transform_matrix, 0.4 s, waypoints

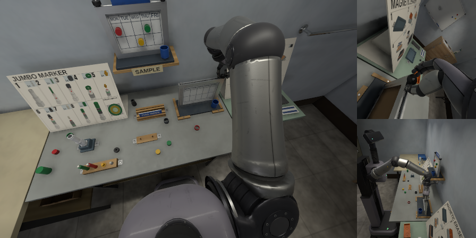R 562 -340 1006, 1 0 -100, -23 -97 0, 31, tips 12 17 104, 20 61 105, 5 61 105, -8 34 55. Base. Head -12 59. Camera 118 -15 1410, 50 -10 -86, -20 -98 0
matrix: 0.973 -0.231 0.005 0.562 -0.231 -0.973 0.003 -0.340 0.005 -0.004 -1.000 1.006; gripper: 0.031; thumb: 0.012 0.017 0.104; index: 0.020 0.061 0.105; middle: 0.005 0.061 0.105; ring: -0.008 0.034 0.055
base: 0.000 0.000 0.000
head: -0.206 1.028

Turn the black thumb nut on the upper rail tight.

matrix: 0.945 0.327 0.002 0.562 0.327 -0.945 0.000 -0.340 0.002 0.001 -1.000 1.007; thumb: 0.012 0.018 0.104; middle: 0.005 0.062 0.105
